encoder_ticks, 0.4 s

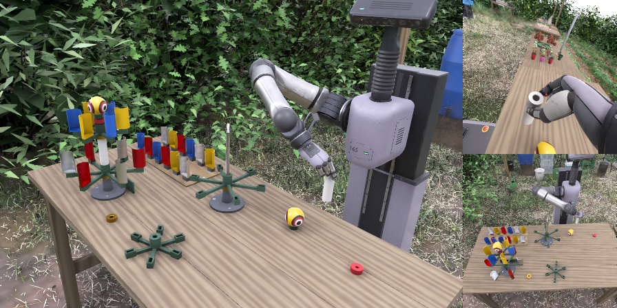R joints 129 45 55 121 -24 -42 -20, 333 30 189, -49 20 -85, 36 93 1, 11, tips 13 23 104, 12 57 105, 5 37 53, -9 35 47. Torso joints 673. Base. Camera 1199 574 686, -61 -68 -41, -75 66 2
3521,2560,2671,3424,1772,1574,1822,11,13,23,104,12,57,105,5,37,53,-9,35,47,673,0,0,2048

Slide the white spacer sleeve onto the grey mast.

3663,2723,2626,3313,1776,1330,1848,0,14,43,98,15,39,99,5,38,53,-9,35,47,673,0,0,2048
